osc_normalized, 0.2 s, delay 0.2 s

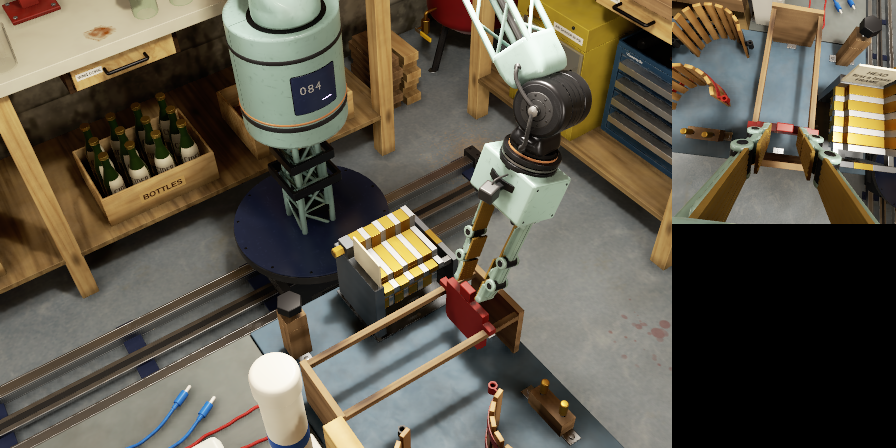R 945 -136 184, -2 -33 -95, -100 1 2, 44. Base. Camera 1597 -715 1227, -62 31 -72, 52 85 -8

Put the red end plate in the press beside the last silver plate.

[0.000, 0.000, -0.002, 0.000, 0.000, 0.000, 0.50, 0.000, 0.000, 0.000]
